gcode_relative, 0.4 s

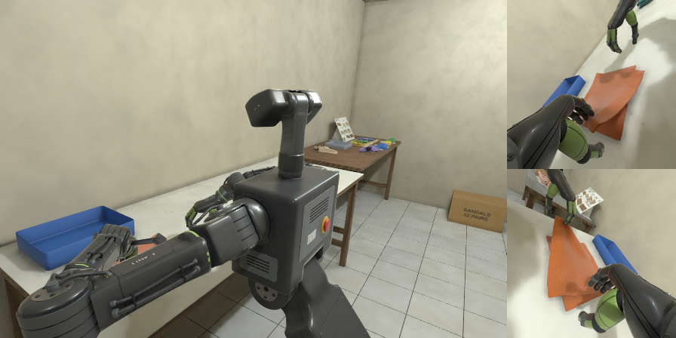R 415 -87 902, 14 14 -98, 65 73 19, 49, tips 15 15 124, 21 78 125, 4 79 125, -13 79 122, -28 81 109. L 400 219 898, 15 -12 -98, -74 65 -19, 51, tips 15 -15 124, 21 -82 125, 4 -81 125, -13 -79 122, -28 -82 109. Base. Camera -318 694 1438, 53 -81 -27, -83 -56 5

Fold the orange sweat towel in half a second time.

T1 G91 G1 X2.5 Y0.2 Z5.7 A-0.7 B0.7 C0.9 S49.6
T2 G91 G1 X2.6 Y0.0 Z6.2 A0.6 B0.7 C-0.9 S50.8
T2 M100 (index) 0.2 1.1 0.7
T2 M100 (middle) -0.5 0.7 0.9
